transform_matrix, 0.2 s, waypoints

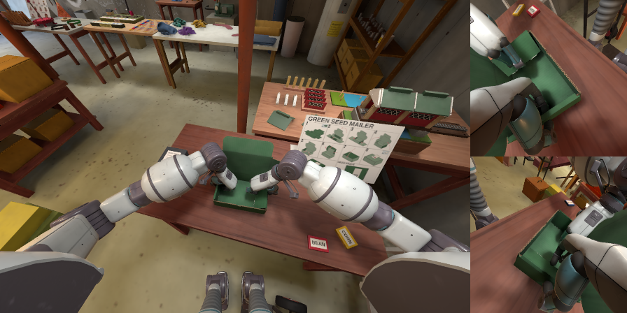R 416 -131 44, 3 -21 -98, 10 97 -20, 24, tips 25 27 133, 25 88 134, 9 54 85. L 461 77 15, 14 42 -90, 16 88 44, 3, tips 25 -38 133, 28 -67 131, 8 -56 78. Base. Head 0 54. Camera 120 0 744, 59 0 -81, 0 -100 0
right matrix: -0.994 0.105 0.030 0.416 0.096 0.974 -0.205 -0.131 -0.051 -0.201 -0.978 0.044; gripper: 0.024; thumb: 0.025 0.027 0.133; index: 0.025 0.088 0.134; middle: 0.009 0.054 0.085
left matrix: -0.977 0.164 0.136 0.461 0.207 0.885 0.417 0.077 -0.052 0.436 -0.898 0.015; gripper: 0.003; thumb: 0.025 -0.038 0.133; index: 0.028 -0.067 0.131; middle: 0.008 -0.056 0.078
base: 0.000 0.000 0.000
head: 0.000 0.942

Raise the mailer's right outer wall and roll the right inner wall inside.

right matrix: -0.994 0.107 0.022 0.417 0.094 0.942 -0.323 -0.132 -0.055 -0.319 -0.946 0.038; thumb: 0.024 0.028 0.133; index: 0.025 0.089 0.135; middle: 0.009 0.055 0.085
left matrix: -0.977 0.163 0.136 0.460 0.207 0.879 0.429 0.077 -0.050 0.447 -0.893 0.010; gripper: 0.000; thumb: 0.027 -0.062 0.122; index: 0.031 -0.052 0.124; middle: 0.008 -0.055 0.079
